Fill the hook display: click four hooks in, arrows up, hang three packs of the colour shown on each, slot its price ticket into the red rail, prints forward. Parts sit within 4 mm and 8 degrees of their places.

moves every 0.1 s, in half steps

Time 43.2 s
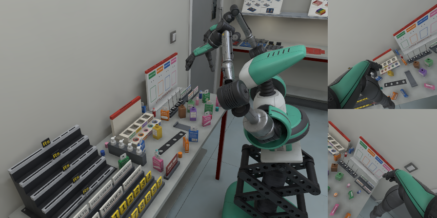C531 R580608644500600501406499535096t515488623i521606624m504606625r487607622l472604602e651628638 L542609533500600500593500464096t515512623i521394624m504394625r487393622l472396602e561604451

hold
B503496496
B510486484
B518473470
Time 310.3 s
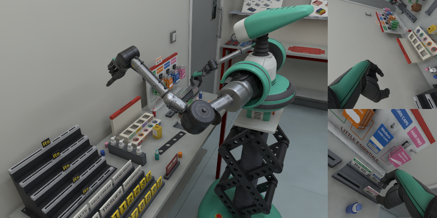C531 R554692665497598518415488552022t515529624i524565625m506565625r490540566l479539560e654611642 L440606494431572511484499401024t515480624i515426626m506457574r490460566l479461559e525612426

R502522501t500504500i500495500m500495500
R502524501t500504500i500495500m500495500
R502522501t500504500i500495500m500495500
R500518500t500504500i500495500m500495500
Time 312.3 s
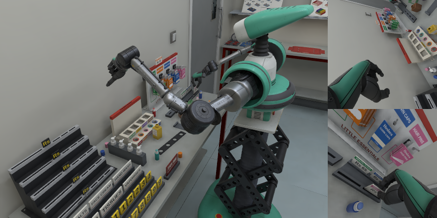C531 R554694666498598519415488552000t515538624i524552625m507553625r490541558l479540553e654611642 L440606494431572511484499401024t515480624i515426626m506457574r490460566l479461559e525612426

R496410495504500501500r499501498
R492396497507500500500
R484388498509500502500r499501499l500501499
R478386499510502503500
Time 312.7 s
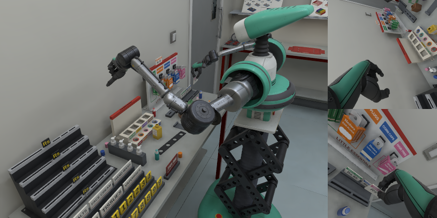C531 R553671665496597524416484551000t515538624i524552625m507553625r490542556l478541552e659609641 L440606494431572511484499401024t515480624i515426626m506457574r490460566l479461559e525612426

R476386499513502502500e495478504
R476386499513502502500e486476505
R473388502513500502500e481474505
R468394506510500503500e472472504
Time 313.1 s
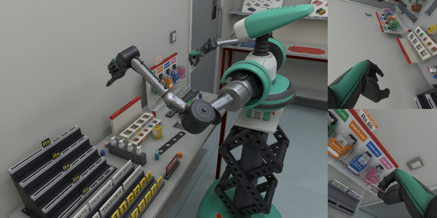C531 R548648665494594532417478551000t515538624i524552625m507553625r489542556l478542551e657605641 L440606494431572510484499401024t515480624i515426626m506457574r490460566l479461559e526612426

R455400519509500502500
R445412529506502502500
R433422539
R425432546
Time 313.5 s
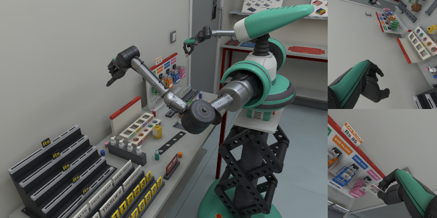C531 R537629670493593536418474550000t515538624i524552625m507553625r489542556l478542551e646597643 L440606494431572510484499401024t515480624i515426626m506457574r490460566l479461559e526612426

R425450546
R430468542
R441492538e441486495
R454506531e454492495
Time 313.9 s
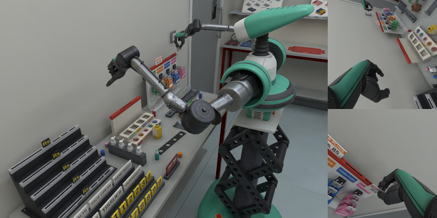C531 R524621678494593536417475550000t515538624i524552625m507553625r489542556l478542551e630593642 L440606494431572510484499401024t515480624i515426626m506457574r490460566l479461559e526612426

R470512523e471494495
R485512514e484500498
R492506507
R499504502
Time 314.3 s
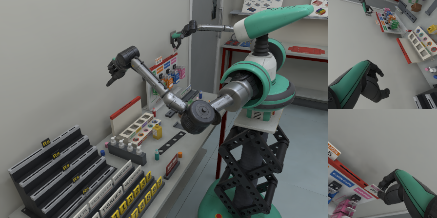C531 R518623682493593536418474550000t515538624i524552625m507553625r489542556l478542551e626592642 L440606494431572511484499401024t515480624i515426626m506457574r490460566l479461559e525612426

hold
hold
hold
R500500500
Rt502513496i498495498r500501500
